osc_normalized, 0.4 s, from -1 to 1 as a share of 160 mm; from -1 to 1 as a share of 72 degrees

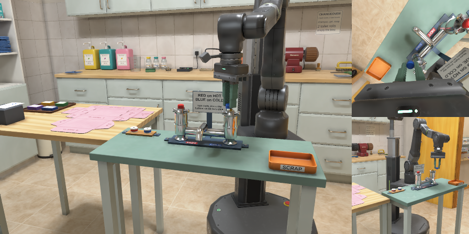R 413 -308 977, 0 0 -100, -93 -36 0, 21. Camera 1239 -562 1175, -96 10 -27, 11 99 -3

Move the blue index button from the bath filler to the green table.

[0.231, -0.106, -0.495, 0.000, 0.000, 0.000, 0.78]
